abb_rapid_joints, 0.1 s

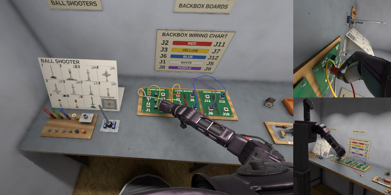R joints 13 44 -43 90 31 -10 -55, 516 -194 887, 79 -20 -58, 25 97 0, 0, tips 12 30 104, 14 47 105, 5 36 62, -8 34 55, -18 33 50. Torso joints 813. Base. Camera 121 -16 1525, 58 -11 -81, -19 -98 0
MoveAbsJ [12.6,44.0,-42.7,90.1,31.3,-10.2,-54.5], vmax, fine, tool0;
g_MoveTo 0.0;
Set_thumb [12.0,30.3,104.4];
Set_index [13.5,47.1,105.0];
Set_middle [5.1,36.3,62.5];
Set_ring [-8.5,34.0,55.5];
Set_little [-18.3,33.1,49.7];
Set_torso [813.4];
Set_base [0.0,0.0,0.0];

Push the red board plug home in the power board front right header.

MoveAbsJ [13.3,44.2,-44.7,87.5,32.1,-8.0,-54.7], vmax, fine, tool0;
g_MoveTo 0.3;
Set_thumb [13.0,32.8,103.7];
Set_index [14.8,40.5,102.7];
Set_middle [5.1,36.2,62.5];
Set_ring [-8.5,34.0,55.6];
Set_little [-18.1,33.1,49.7];
Set_base [0.0,0.2,0.0];
